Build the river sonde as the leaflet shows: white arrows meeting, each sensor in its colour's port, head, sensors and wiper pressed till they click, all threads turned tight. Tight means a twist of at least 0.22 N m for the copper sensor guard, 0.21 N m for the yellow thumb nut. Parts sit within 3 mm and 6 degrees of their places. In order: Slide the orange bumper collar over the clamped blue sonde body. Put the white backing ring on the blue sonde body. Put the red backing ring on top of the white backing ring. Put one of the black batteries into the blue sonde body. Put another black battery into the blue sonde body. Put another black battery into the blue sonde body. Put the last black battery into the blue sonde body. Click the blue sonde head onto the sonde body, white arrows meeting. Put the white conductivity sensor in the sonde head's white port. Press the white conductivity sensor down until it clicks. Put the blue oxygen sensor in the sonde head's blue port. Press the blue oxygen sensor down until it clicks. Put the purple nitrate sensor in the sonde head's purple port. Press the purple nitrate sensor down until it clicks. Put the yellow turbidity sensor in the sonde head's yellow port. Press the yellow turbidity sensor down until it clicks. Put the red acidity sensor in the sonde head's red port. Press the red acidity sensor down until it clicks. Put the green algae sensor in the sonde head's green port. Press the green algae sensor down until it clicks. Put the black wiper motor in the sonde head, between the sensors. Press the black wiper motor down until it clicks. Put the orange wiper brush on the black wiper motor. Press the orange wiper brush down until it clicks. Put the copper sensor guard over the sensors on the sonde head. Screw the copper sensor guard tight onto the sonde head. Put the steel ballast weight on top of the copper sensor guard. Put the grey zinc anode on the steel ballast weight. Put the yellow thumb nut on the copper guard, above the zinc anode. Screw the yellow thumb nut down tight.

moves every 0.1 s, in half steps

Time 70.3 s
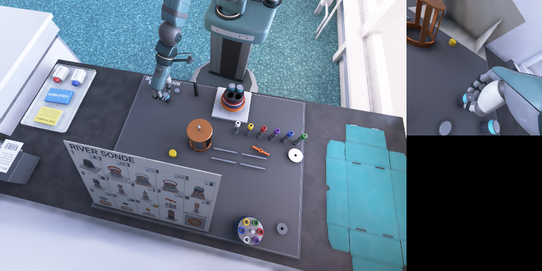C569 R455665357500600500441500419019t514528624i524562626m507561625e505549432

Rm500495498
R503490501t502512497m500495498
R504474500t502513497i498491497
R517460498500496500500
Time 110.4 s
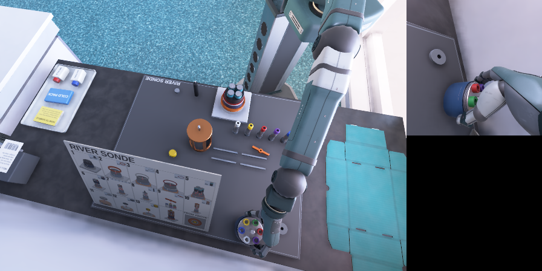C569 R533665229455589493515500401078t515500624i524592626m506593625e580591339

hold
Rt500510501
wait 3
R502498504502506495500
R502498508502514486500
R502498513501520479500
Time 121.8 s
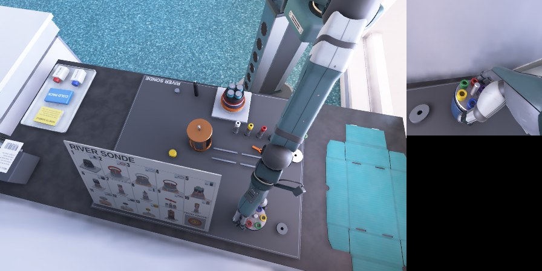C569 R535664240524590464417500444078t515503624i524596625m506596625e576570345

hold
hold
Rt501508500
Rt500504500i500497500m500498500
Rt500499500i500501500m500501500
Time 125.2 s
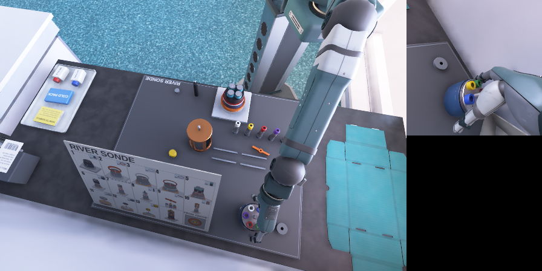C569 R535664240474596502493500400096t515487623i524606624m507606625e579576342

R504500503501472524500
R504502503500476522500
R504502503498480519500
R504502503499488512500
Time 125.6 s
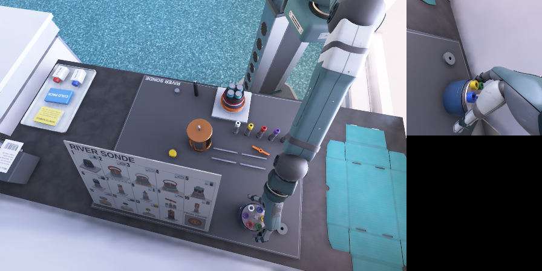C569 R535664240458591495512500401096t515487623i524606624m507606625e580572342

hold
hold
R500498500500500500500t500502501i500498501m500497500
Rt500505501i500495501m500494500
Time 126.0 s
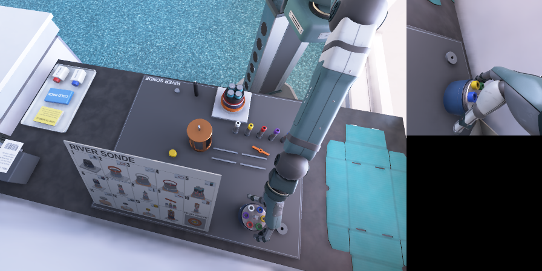C569 R536664240456590494514500401096t515488623i524605625m507605625e580572342

hold
Rt500506501i500494500m500494500
Rt500506501i500495500m500494500
Ri500495500m500494500
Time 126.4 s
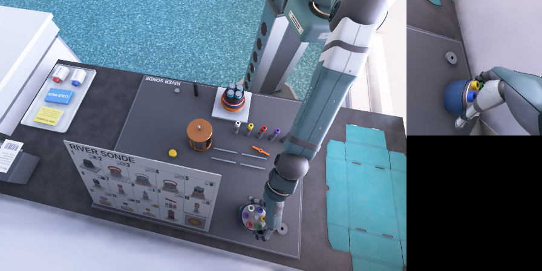C569 R536664240456590494514500401088t515495624i524598625m506598625e580572342

Rm500499500
Ri500500501
Ri500501500
Rt500500499
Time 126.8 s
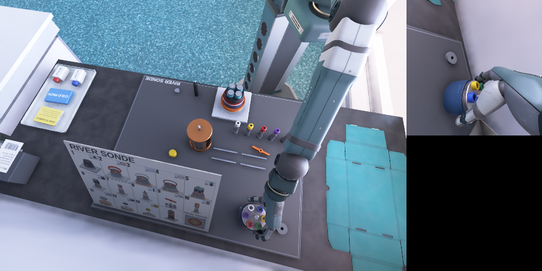C569 R536664240456590494514500401085t515497625i524597626m506598625e580572342

Rt500502499i500501499
Rt500503500i500501500
Rt500504499
Rt500505500
hold
Rt500502500i500499500m500498500
Rt500506501i500497501m500496501
Rt500509501i500496501m500495501
hold
Ri500497500m500495500
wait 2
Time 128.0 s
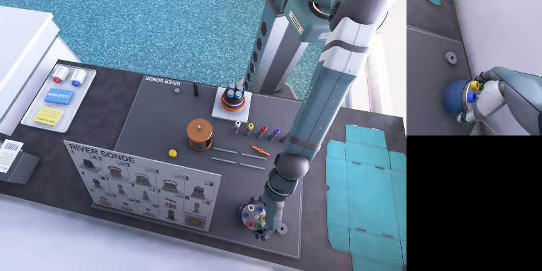C569 R536664240456590494514500401079t515503625i524596626m506596625e580572342

hold
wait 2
R499500498500504496500
R497500499501512488500
R496498497500518482500
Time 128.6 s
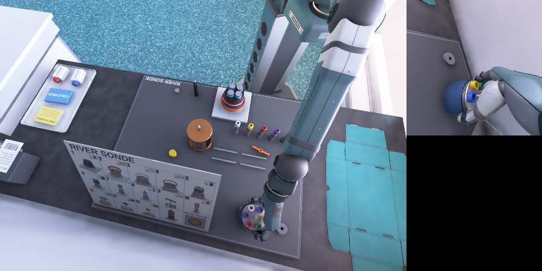C569 R535664240461592497508500400079t515503625i524596626m507596625e580573342

R496498497501522479500
R495498498501524479500
R496498500499524480500
R496498500498526479500
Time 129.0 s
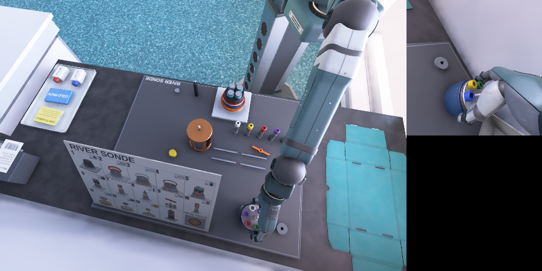C569 R535664240476597502490500400079t515503625i524596626m507596625e579576342

R496498500496526479500
R496498500496526482500
R496498500496524482500
R497498499496524482500
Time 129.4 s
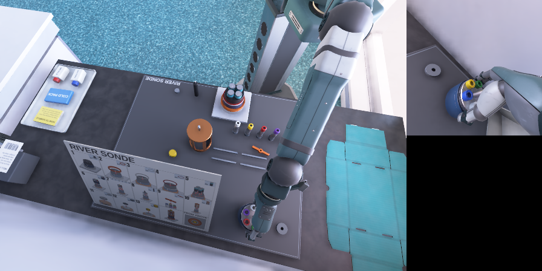C569 R535664239491600502471500404079t515503625i524596626m507596625e578578342

R497500499496526482500
R496500502495524485500t502508500i499496501
R496498502494520487500
R498498501496512491500
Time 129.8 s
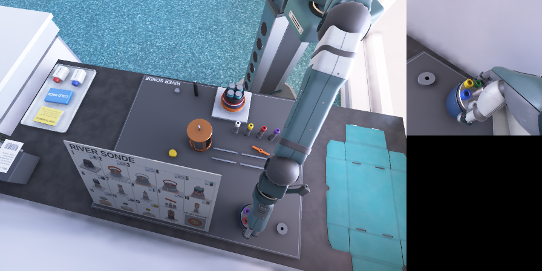C569 R535664239502600499456500410078t516503625i524596626m506596625e577578342

hold
hold
R499500503500500500500
Rt500508500
R500498500t500516500i499492501m500491500
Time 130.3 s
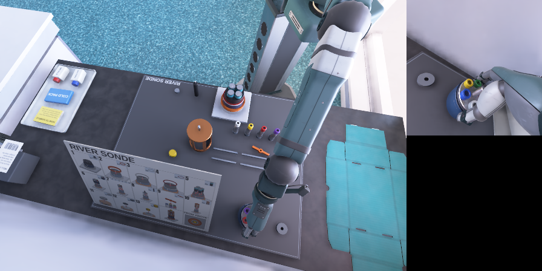C569 R535664240502600498455499411078t516503625i524597626m506596625e577578342

Rt501526498i499487501m500486499
Rt501527498i499486501
Rt501528498m500486499
R500486504i498486501
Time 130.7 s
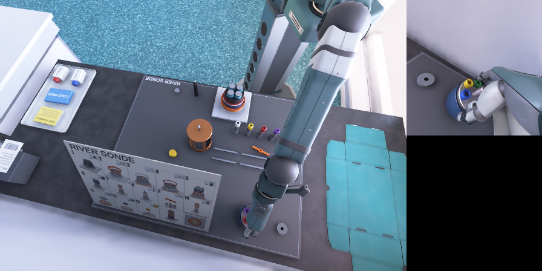C569 R535664240502600499455500411076t516504625i524595626m506595625e577578342

R500470509
R498456523500502500500
R498452546500504500500
R495454567500506500500
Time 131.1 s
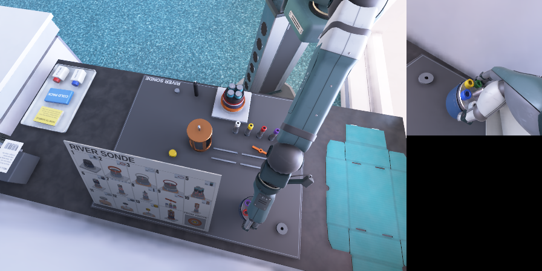C569 R534655247502600498453499412076t516504625i524595626m506595625e577566346

R494456581502506499500
R494458590502508499500
R493458593502508499500
R493460593502508499500
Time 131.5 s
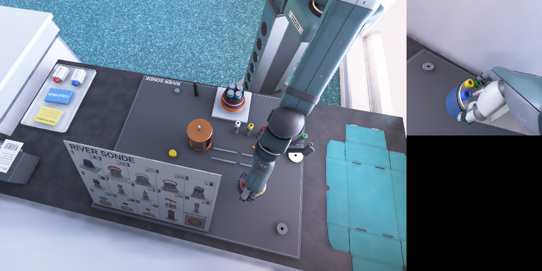C569 R533646266502600498448499414076t516504625i524595626m506595625e578546356

R493462593502508499500t500528497i499487501
R493464593502510499500
R491464594502510499500
R492466596502510499500
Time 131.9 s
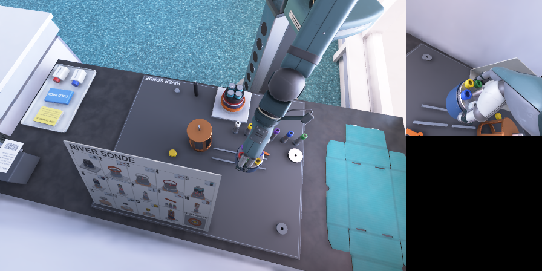C569 R532639287502600497442499419076t515504624i524595626m506595625e581532369

R490468597502510499500
R490470597502512499500
R490472597502512499500
R491476598502514499500
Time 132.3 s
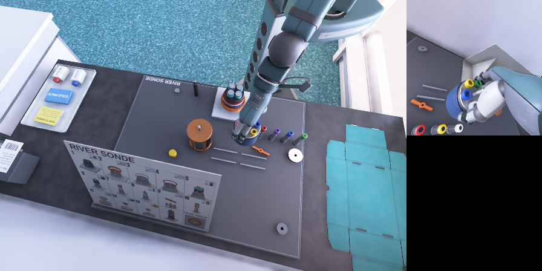C569 R530633308502600497435499424076t515504624i524595626m506595625e584521383

R489476599502514499500
R489478599502514499500
R489482599502516499500
R489488599502518499500
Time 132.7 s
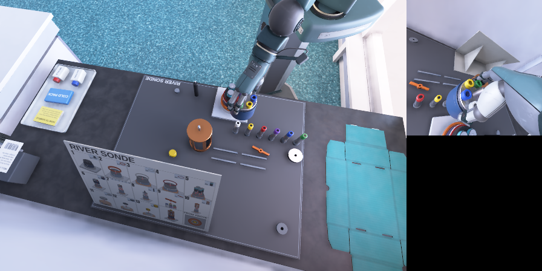C569 R529629329502600497426500432076t515504624i524595626m506595625e590515396

R489492599502518499500
R489498590502516499500
R489504577500514500500
R491512558500512500500
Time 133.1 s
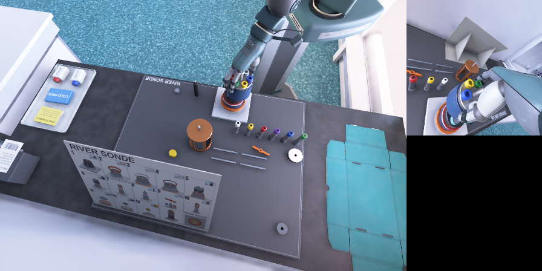C569 R527629346502600497419500442076t515504624i524595626m506595625e594512404

R493518539502508499500
R495514522
hold
hold
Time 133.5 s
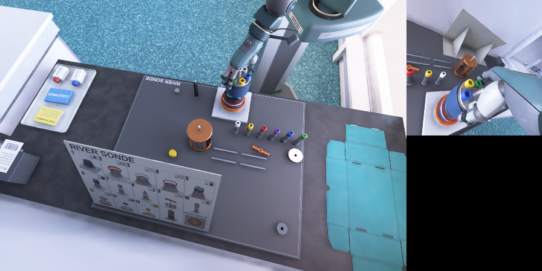C569 R527632350502600497417500444076t515504624i524595626m506595625e593512405

hold
hold
R498498501
hold
R498498501
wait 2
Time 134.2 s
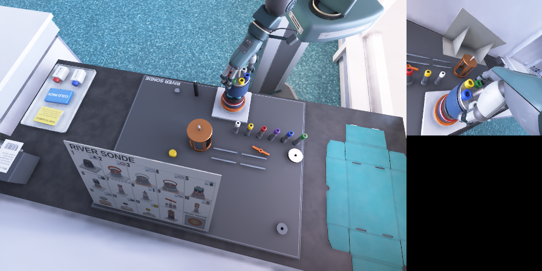C569 R526632351502600498417500444076t515504624i524595626m506595625e593512405

R498506501499500503500
R497514504
R499518503
R500516500501498502500
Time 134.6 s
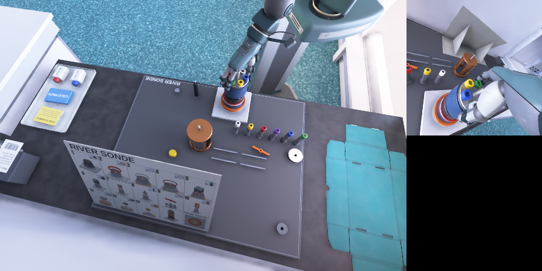C569 R526635351501600497417499444076t515504624i524595626m506595625e591512403

R502518499
R500520500
R500524500
R500526500
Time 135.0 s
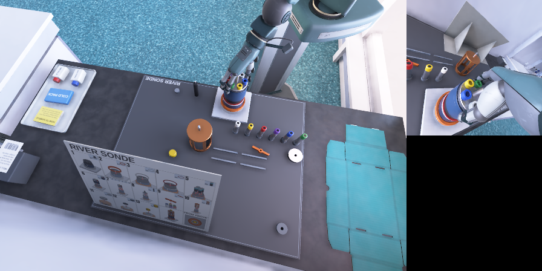C569 R526640351500600498418499443076t515504624i524595626m506595625e587514401

R501522502
R501514502
R500508500
hold
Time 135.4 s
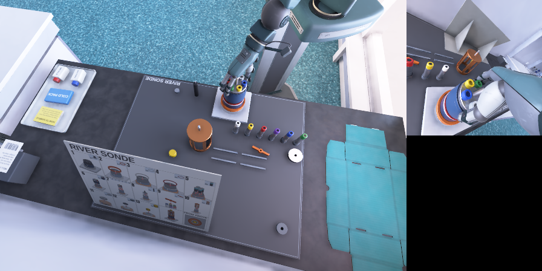C569 R526642351500600498418499443076t515504624i524595626m506595625e585515399

hold
R500502500
Rt501533496i498484501m501483499
R500506500t502543492i498478500m501478498
R500508500t502545491i498477500m501477497
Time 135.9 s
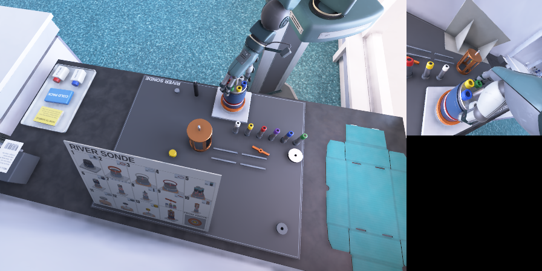C569 R526643351500600498418499443076t515504624i524595626m506595625e584516399

R500510500t502546490i498475500m500475497
R500514500m500476497
R502516499
R502518499t504546490
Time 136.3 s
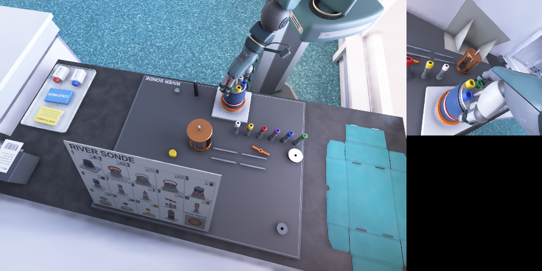C569 R526644351500600497418498443075t513504624i524595626m506595625e584516398

R502522499
R502524499
R502526499
R501522502
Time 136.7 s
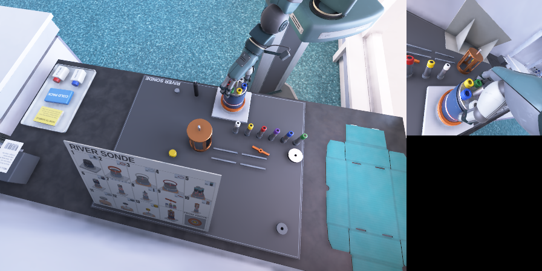C569 R526645350500600497418498443075t515504624i524595626m507594625e582517397

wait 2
R501516502
R499514503
R499510503
R500508504
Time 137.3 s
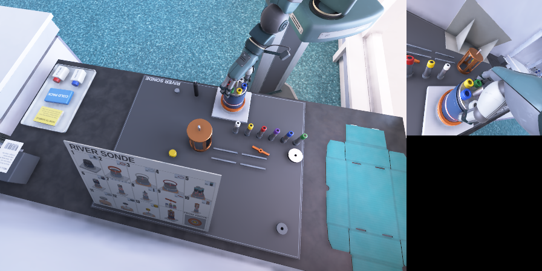C569 R526645350500600497418498443075t515504624i524594626m507594625e583517397

R500508504
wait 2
Rt501524499i499488501m500488500
Rt499500500i500499500m500499500
R499506503t500498500i500502500m500502500
R501504502t500496499i500504500m500504500
R501496502t500487499i499506500m500510500
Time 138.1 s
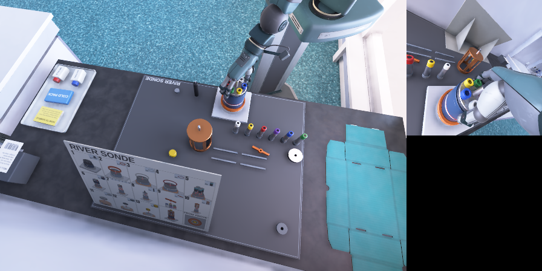C569 R526646351500600498418499443081t515501624i525598626m507597625e582517397

R501486502t500482497i499506499m500512500
R501476502t500488499i499506499m500508500
R500468500m499502500
R500466500t500501500
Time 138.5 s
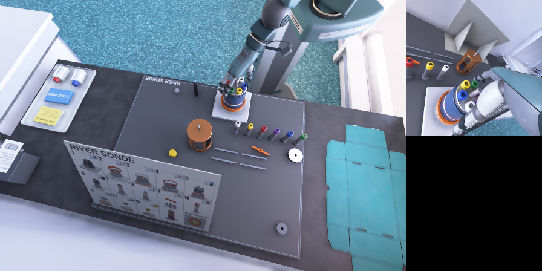C569 R526641351500600498418499443096t515486622i524605624m507608625e586515400

R500470500t500502501
R500484500
R500496500
hold
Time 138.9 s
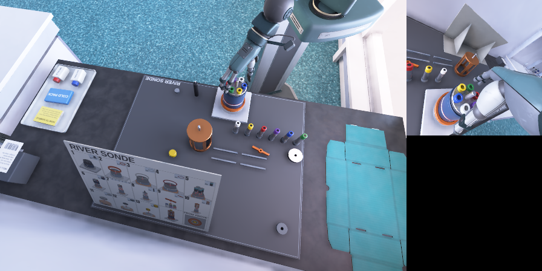C569 R526637351500600498418499443096t515488623i524606624m506607625e589513402

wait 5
R501500497
hold
hold
hold
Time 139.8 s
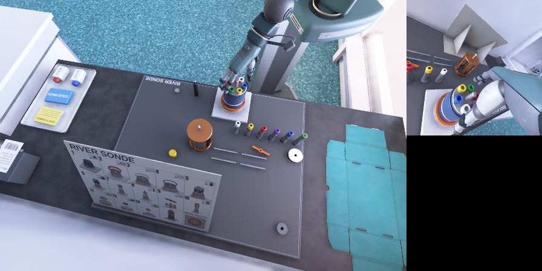C569 R526637351500600498418499443096t515488623i524606624m506607625e589513402

R500484500t500511501i500486501m500487500
R501468497
R501462488500498500500t500515501i500487500m500487500
R502464477500494500500t500512500i500489500m500488500
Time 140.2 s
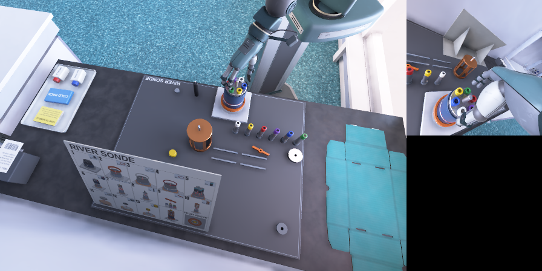C569 R526631350500600497418499443079t515499624i524592625m506594625e593512405

R501482457502490499500t500513500i500488500m500488500
R501502439502486499500t500513500i500488500m500488500
R502524428500484500500t500512500i500489500m500488500
R504540422500484500500t500511500i500490500m500488500
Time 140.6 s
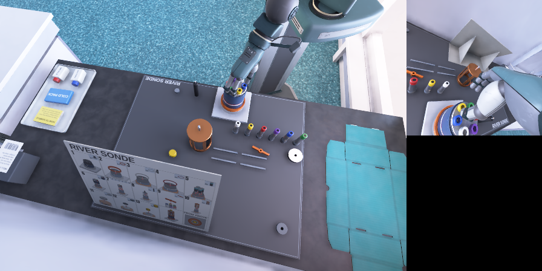C569 R526631338501600499424500435050t515514624i524578625m506580625e590514400

R505552424500484500500t500509500i500495500m500494500
R504558431500486500500t500502500i500496500m500495500
R505556442500490500500t500503500
R505550455498492501500i500497500
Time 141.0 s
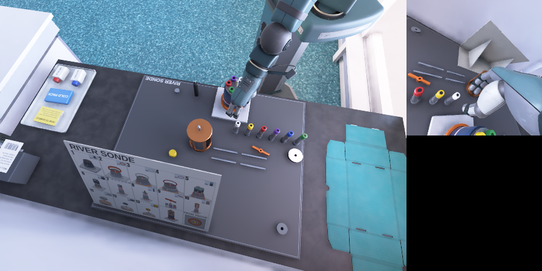C569 R527643323501600500431501428035t515521624i524571626m506572625e581521386

R504542471498494501500t501514497i499492498m500493498
R503532483t500505499i500497499m500498499
R503518492t500499500i500502500m501501500
hold
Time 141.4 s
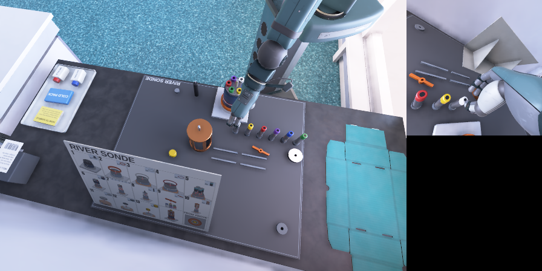C569 R527650319500600500433500426025t515528623i524567625m506568624e578525381

hold
R500500500
R500502500
R500516500
